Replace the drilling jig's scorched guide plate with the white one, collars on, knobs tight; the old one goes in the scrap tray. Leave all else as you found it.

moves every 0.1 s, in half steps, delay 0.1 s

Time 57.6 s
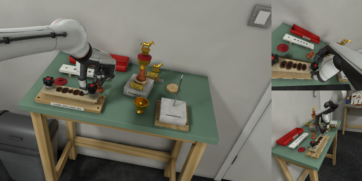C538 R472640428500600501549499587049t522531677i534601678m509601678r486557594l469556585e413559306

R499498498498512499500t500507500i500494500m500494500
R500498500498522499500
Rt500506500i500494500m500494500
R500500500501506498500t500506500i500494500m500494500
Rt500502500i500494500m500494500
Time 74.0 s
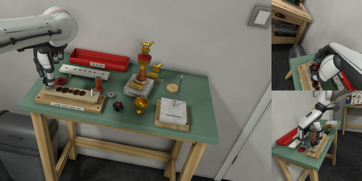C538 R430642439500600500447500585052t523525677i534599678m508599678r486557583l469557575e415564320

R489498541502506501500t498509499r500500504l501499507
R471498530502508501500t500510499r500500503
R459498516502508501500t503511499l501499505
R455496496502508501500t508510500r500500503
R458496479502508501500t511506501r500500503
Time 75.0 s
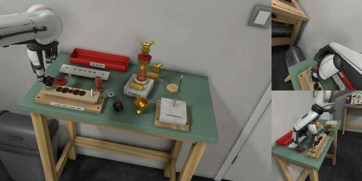C538 R423641439500600501458499591040t529540676i534600678m509601678r486557594l470555585e410561313

R548498500500508500500t493490501
R542498520500506500500t491494500
R530498535500506500500t490500500
R510500542500506500500t491505499
R489498541501506498500t494509499
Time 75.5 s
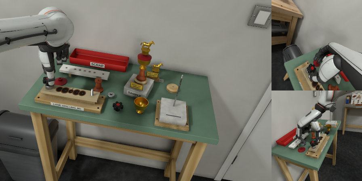C538 R432641442499600500464499593058t521522677i534600678m509601678r486557594l470555585e414563318

R471498530501506498500t499511499
R459496514502508499500t503512499
R456496493502508501500t508510499
R459498475502508501500t512505500
R475500460500508500500t512498502
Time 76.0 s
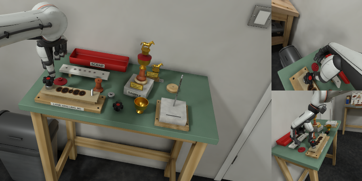C538 R426641448500600500469500595041t512538675i534600678m509601678r486557594l470555585e411564319

R494502453500510500500t510491503
R517500459500508500500t505488503
R533500467499508502500t501487502
R545500485499508502500t497489501
R549500503500506500500t494492501
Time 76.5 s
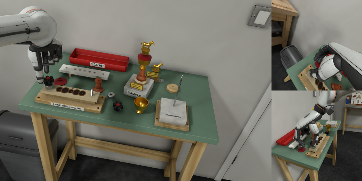C538 R425641438500600501476499597045t530535677i534600678m509601678r486557594l470555585e409559310

R540498521501506498500t492497500
R526498534501506498500t491502499
R506498541501506498500t493507499
R487498540500506500500t496511499
R469496529502508501500t500512499
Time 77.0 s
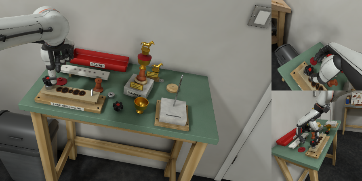C538 R434641444500600500482500598058t518521677i534600678m509601678r486557594l470555585e412562316

R459496514502508501500t506513499
R455496490502508501500t510510500
R460500473500510500500t512503501
R478500459500510500500t511495502
R498502454500508500500t508489502
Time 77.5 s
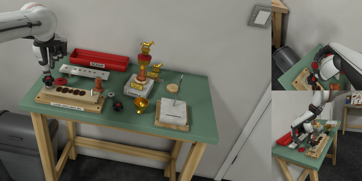C538 R425640446500600501488499599035t519545674i534600678m509601678r486557594l470555585e409561315

R520500458500508500500t503488502
R535500468500508500500t499487502
R545498487500506500500t495490501
R548498505500506500500t492493501
R539498523499506498500t491499500
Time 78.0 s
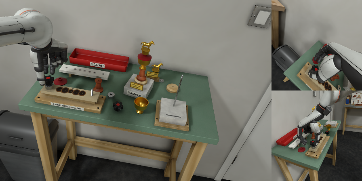C538 R429641438499600501495499600052t529528677i534600678m509601678r486557594l470555585e408558307

R526498536501506498500t491504499
R504498540500506500500t495509499
R485498540500508500500t499512499
R468498527502508499500t503512499
R456496511502508499500t508512499
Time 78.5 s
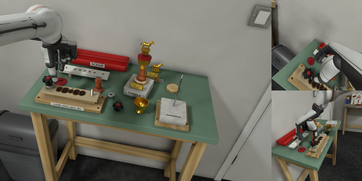C538 R435641446500600500501500600055t512524677i534600678m509601678r486557594l470555585e410562315

R454498488502508501500t512506500
R462500471500508500500t512499501
R482502458500508500500t509492502
R500502452500508500500t505488503
R521500458500508500500t501487503
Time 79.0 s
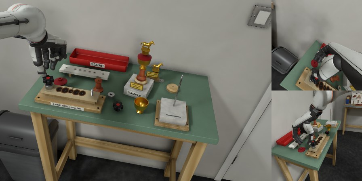C538 R425640444500600501507499600037t525543675i534600678m509601678r486557594l470555585e406559311

R535498468500510500500t497488502
R527500476500524500500t494492501
R511500480498540499500t492496500
R500498485498548499500t493499499
R499498487501548498500t497503499
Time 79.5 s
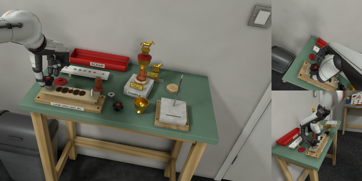C538 R430641436499600501526499596052t524528678i534600678m509601678r486557594l470555585e405557304

R499498489501532498500t499504499
R500496494501514498500t500504500
R501498498
R501500498498500499500
R501498498
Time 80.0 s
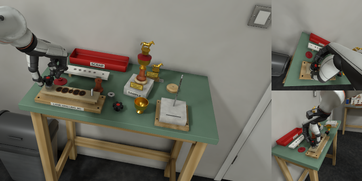C538 R430641435500600501549499587048t521532677i534600678m509601678r486557594l470555585e403556302

hold
hold
hold
R501498498500504500500t500505500i500496500m500495500
R501496498502506499500i500495500m500494500
R501496498502504499500t500505500m500494500
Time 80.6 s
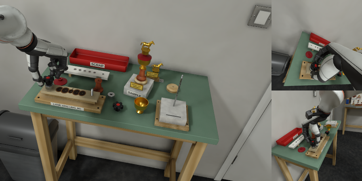C538 R430641435500600501550500586043t521534677i534598678m509599678r486557594l470555585e403556303

R501496498500502500500t500504500i500495500m500494500
R501498498t500504500i500495500m500494500
Rt500499500i500495500m500494500
Rt500499500i500495500m500499500
Rt500507498i500498499m500497498r499500499l500500499
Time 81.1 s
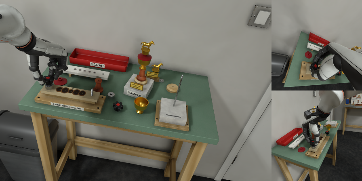C538 R430640435500600501552499586034t521537677i534592678m509592679r486557594l470555585e403556303

Rt501514497i499497498m499494497r499500496l501501497
R499500496500496500500t501518496i499495498m499492497r500500496l501501496
R499498498500480500500t501516496i499494498r500500496l501501496
R501498498500462500500r500500496l501501496
R501498498500454500500i499493499r500500496
R501498498500452500500r500501496l500501497
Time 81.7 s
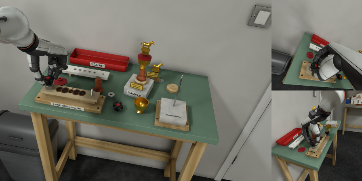C538 R430640435501600500534499594030t522540676i534592677m508592678r486557587l470557579e404556302

R501498498501452502500t500514497r500501496l500501497
R501498498501452502500
R501498498499452502500r500501496l500501497
R501498498499448502500
R502498499501444502500r499501497l500501497
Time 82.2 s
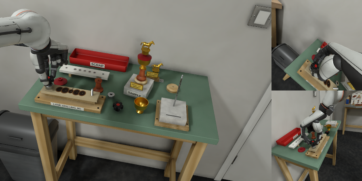C538 R430640435501600500494500600030t521540677i533591678m508592678r486558583l470558575e407557305

R501496498501440502500r499502498
R501496498499436502500
R502496499499428502500
R502496499498430501500
R501486496498456501500
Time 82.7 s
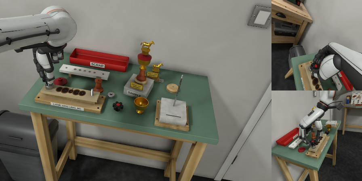C538 R430640435502600502434500575030t522540677i534591678m508592678r486560579l469559572e416564319

R501476498
R502464499
R512470503
R538490520499498502500
R564516538499496502500
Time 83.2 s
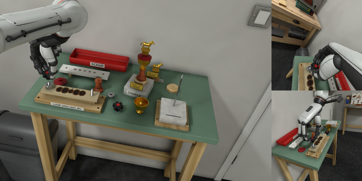C538 R431634435501600501425500567030t521540677i534591678m508592678r486560579l469559572e417566322

R579540546499496502500
R580552548500494500500
R577558545500494500500
R570560541500496500500
R547558527501498498500
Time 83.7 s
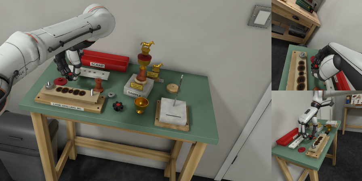C538 R452645448500600500422500563030t521540677i534591678m508592678r486560579l469559572e433589342

R524552512
R507540504
R502530499
R501514498
hold
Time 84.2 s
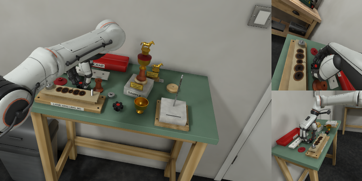C538 R457657451500600500422500562030t521540677i534591678m508592678r486560579l469559572e435593344

hold
hold
R498500499t500510498i499495499m500494498r500501500
Rt500503499i500499499m500498499r500501500
R499500498t500499500i500501500m500501500r500499500
Rt500499500i500502500m500502500r500499500
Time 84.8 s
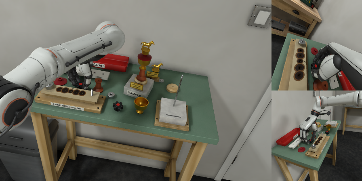C538 R457658451501600500422500562031t521539677i533592678m508592678r486561579l469559572e435593344

Rt500499500i500502500m500502500
R501496498t500498500i500503500m500502500
R501484498t500494500i500506500m500507500r500499502l500499502
R499470498t500493500i500507500m500508500r500499505l500498505
R488450491502510501500t500496500r500499505l501497508
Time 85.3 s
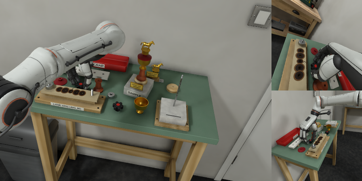C538 R457656451501600500422500562039t521535677i534596678m508596678r486559580l469559572e435593344

R474438483502522501500r500499509l501499505
R464448474502530501500i500501500r500499507l501500504
R456472470502536501500r500499506l501500502
R451484466504542501500l500500502
R444482462504546501500r500500503l500500502
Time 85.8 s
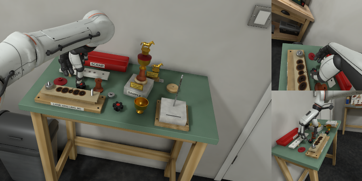C538 R450645447500600501437499577049t521531677i534601678m509602678r486557591l469557581e427576332

R439480459504550501500l500500502
R439482459504550501500
R442482462504548501500l501499501
R454486469504536501500l501499501
R472490480502522501500l501499501
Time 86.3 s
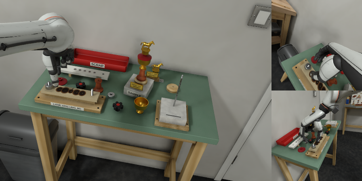C538 R434641437499600505477495597049t521531677i534601678m509602678r486557594l469556583e410559308

R488496491500512500500
hold
R499498498
R501498498
hold
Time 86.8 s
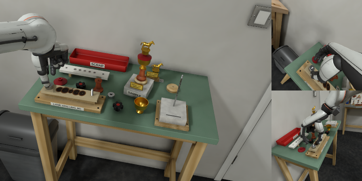C538 R430640435500600506488494599049t521531677i534601678m509602678r486557594l470555584e407557303

hold
R501512498t500505500i500495500m500494500
R499526496
R499532496t500505500i500495500m500494499
R499526496t500504500i500495500m500494499
R501518498498500499500t500504500i500495500m500494500
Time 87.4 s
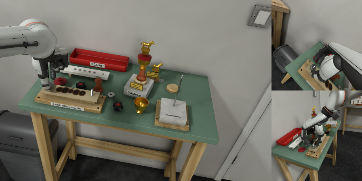C538 R430645435500600506488494599038t521537677i534596678m508596678r486557594l470555584e407557304

R501510498t500504500i500495500
R501504498t500505500i500495500m500495500
Rt500505500i500495500m500495500
Rt500505500i500495500m500495500
Rt500499500i500495500m501500500
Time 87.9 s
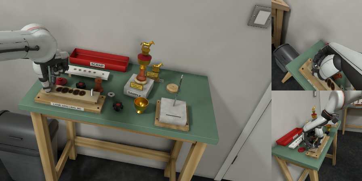C538 R430648434500600505488495599025t522542677i534589678m508588678r486557594l470555584e408557305

Rt500502499i500499499m500499499
Rt500508498i499498499m500496498r500500498l500500499
Rt501513497i499497499m500494498r500500496l501500496
Rt501511497r500500496
Rr500500496l501501496
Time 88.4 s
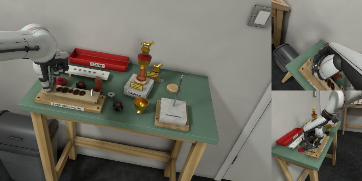C538 R430648434500600505488495599022t522543677i533586678m509587678r486557591l470555582e408557305

Rr500500496l501501496
Rt501512497r500500496
R500492500r500501496l500501497
R500482500t501513497i499496498r499501496l500501497
R501472498i499495498m499494498r499501496l500501497
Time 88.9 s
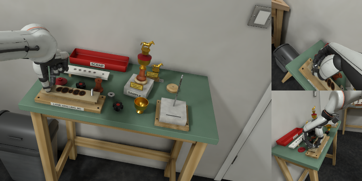C538 R430647435500600505488495599022t522543676i533586678m509587678r486557585l470557576e408557304

R501460498t501513497r499501496l500501497
R501454498l500501498
R499456498r500502498l500501499
R497466505499502502500l500501499
R486490529500510500500r500502499
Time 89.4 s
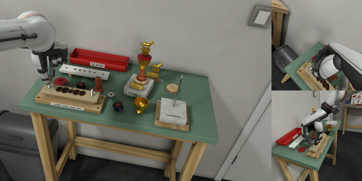C538 R430638435500600505488495599021t522544677i533586678m508587678r486559581l469559573e407557303

R474514553500516500500
R465538569500520500500
R464552573502524501500
R465560571502524499500
R467558564502520499500
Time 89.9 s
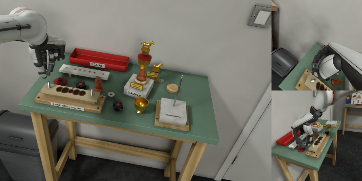C538 R423645451500600505506496600021t522544677i533586678m508587678r486560580l469559572e406562317

R477554541502512499500
R489550520502506499500
R497542505
R500532500
R501518498
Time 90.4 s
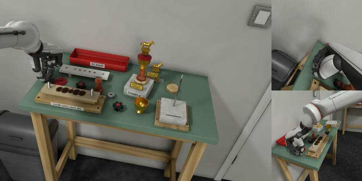C538 R418657459501600504514495599021t522544677i533586678m508587678r486560580l469559572e405566324

R501508498502502501500
hold
hold
R501502498t501510498i500496499m500495498r500501499
R501500498t500503499i500499499m500498499
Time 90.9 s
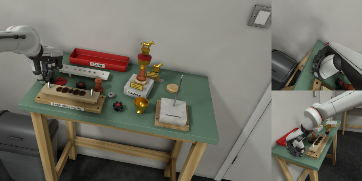C538 R418659459501600505515495599021t521544677i533586678m508587678r486560580l469559572e405566325

Rt500499500i500501500m500501500r500499500
Rt500499500i499501500m500501500r500499500
Rt500498500i500502500m500502500
R501496496t500497500i500502500m500502500
R501482496t500493500i500506500m500507500r500500502l500499502
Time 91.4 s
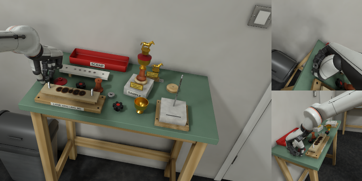C538 R418659459501600505515494599025t521543676i534589678m508589679r486560580l469559572e405566325

R503460497t500488500i500511500m500512499r500499505
R510432494t500486500i500515500m500515499l501497507
R520416487i500513500m500512500r500498509l501498505
R541422470498498501500l502497505
R564440455r500499506l501498504
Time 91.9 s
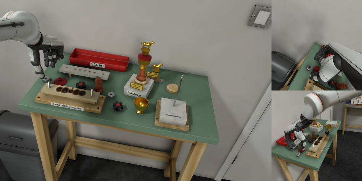C538 R421645457501600506515494599058t521527676i534606678m508606678r486558588l469556579e405564321

R583466443496500501500
R592484435r499500503l500500502
R594498434496500501500l500501502
R597500433496500501500
R594502436496500501500l500501502
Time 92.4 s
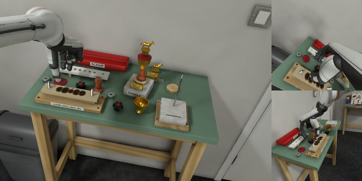C538 R447639439500600503514497599060t521526676i534607678m508608678r485557594l470555583e411559309

R587506438496500499500
R554518459496500499500
R526528480
R508520494
hold
